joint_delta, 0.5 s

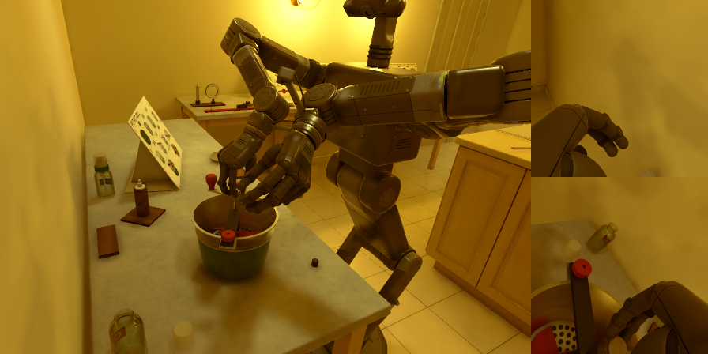R joints 114 6 -116 103 -112 60 -95, 448 68 212, 5 -10 -99, 93 37 0, 17, tips 15 29 124, 24 59 125, 6 63 125, -10 43 56, -22 42 51. L joints 127 54 -126 123 -136 82 -13, 526 295 332, 74 -20 -64, -26 -97 0, 44, tips 15 -17 124, 23 -77 126, 6 -76 125, -10 -40 66, -22 -40 60. Torso joints 378. Base. Camera 722 721 584, -43 -80 -43, -89 45 5

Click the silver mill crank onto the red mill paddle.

R490498493499485497509485t501514496i499494498m500491496r499499501l501499501 Lt500500500i500500500m500500500r500500500l500500500 B500500500
